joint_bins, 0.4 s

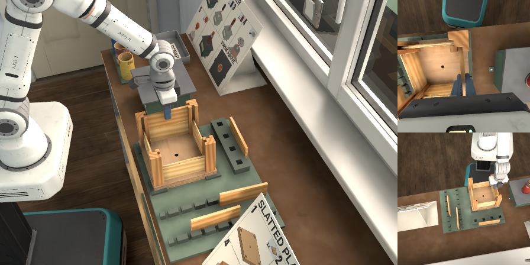R joints -9 20 119 0 41 -5, 500 72 144, 1 0 -100, -26 97 0, 7. Torso joints 465. Camera 553 -933 1138, 3 68 -73, 100 -6 -2

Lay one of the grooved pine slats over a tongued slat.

128 128 127 128 128 130 55 128
